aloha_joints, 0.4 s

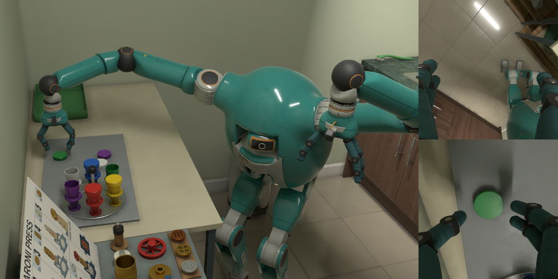R joints 98 102 -81 66 109 -81 -154, 473 -633 821, -1 1 -100, -77 64 1, 58, tips 0 -38 146, 12 37 147, -12 37 147. L joints 155 92 -89 96 -62 115 -50, 446 341 1092, 0 0 -100, 0 -100 0, 126, tips 0 75 145, 12 -74 147, -12 -74 147. Torso joints 338. Base. Camera 1442 591 1692, -75 -45 -49, -54 84 5
[2.708, 1.609, -1.557, 1.668, -1.083, 2.006, -0.866, 1.00, 0.000, 0.075, 0.145, 0.012, -0.074, 0.147, -0.012, -0.074, 0.147, 1.702, 1.789, -1.421, 1.158, 1.899, -1.418, -2.691, 0.46, 0.000, -0.038, 0.146, 0.012, 0.037, 0.147, -0.012, 0.037, 0.147, 0.338, 0.000, 0.000, 0.000]

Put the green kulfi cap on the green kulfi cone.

[2.708, 1.608, -1.557, 1.668, -1.083, 2.007, -0.865, 1.00, 0.000, 0.075, 0.145, 0.012, -0.074, 0.147, -0.012, -0.074, 0.147, 1.733, 1.787, -1.471, 1.162, 1.907, -1.399, -2.691, 0.47, 0.000, -0.038, 0.146, 0.012, 0.037, 0.147, -0.012, 0.038, 0.147, 0.338, 0.000, 0.000, 0.000]
